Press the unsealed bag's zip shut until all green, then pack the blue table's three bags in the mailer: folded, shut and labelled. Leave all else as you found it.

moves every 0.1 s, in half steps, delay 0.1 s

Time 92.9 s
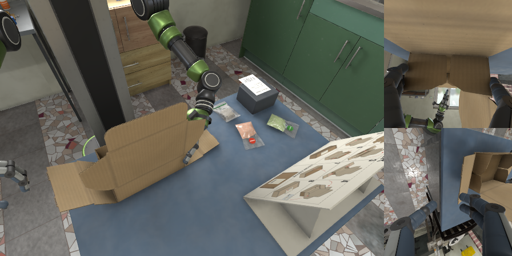C550 R405618298546589505569460561042t500470646i512529647m488529646e370574389 L488648357430554453555498416126t500584638i512421642m488417641e466574450

R569504523 L493502497509500491500
R592506530 L496502499507500493500i500520506m500531509
R607506533
R608506529 L498502500
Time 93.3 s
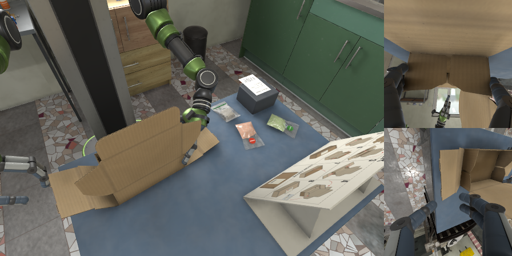C550 R417619302546589505569461561042t500470646i512529647m488529646e371574389 L487648356433560456554498416126t500584638i512421642m488418641e464574452

R597504513
R580504493
R564502469
R552502457
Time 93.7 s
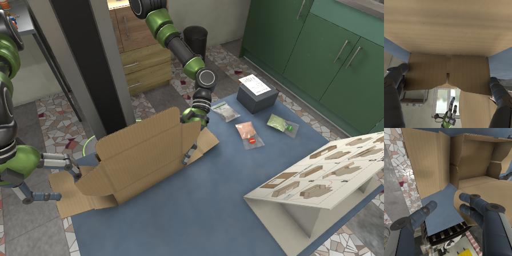C550 R433620303546589506569461561042t500470646i512529647m488529646e374573385 L487648356434560456554498416126t500584638i512421642m488418641e464574452

R544500448
R540500449
Rm500500501 Li500516505m500532509
R505498493 Lt500473509i500504502m500528509
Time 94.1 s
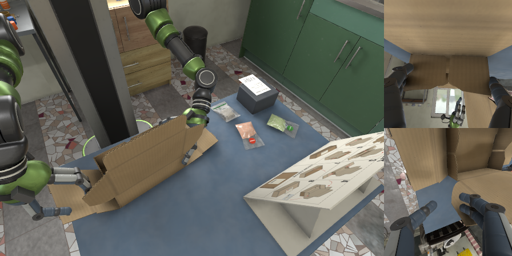C550 R440620295546589506569460561042t500470646i512529647m488529646e380571376 L487648356434560455555498417126t500583639i512429645m488417641e464574452

R473496531 Lt500480508i500498500m500522508
R443496560 Lt500488506i500505502m500521508
R418500566498500502500 Lt500512499i500494500m500489498
R406502556496500503500 Lt500519494i500488496m500479493
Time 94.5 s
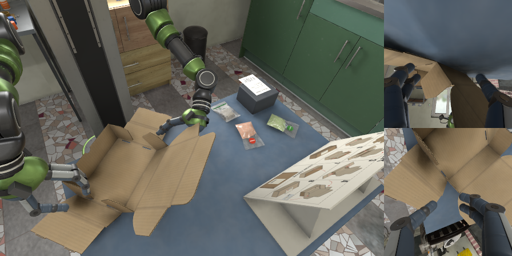C550 R436620299546589505569460561042t500470646i512529647m488529647e379572379 L487649356433560456555499416114t500566646i512431646m488438649e464574452

R428504532
R460504515498500502500
hold
hold
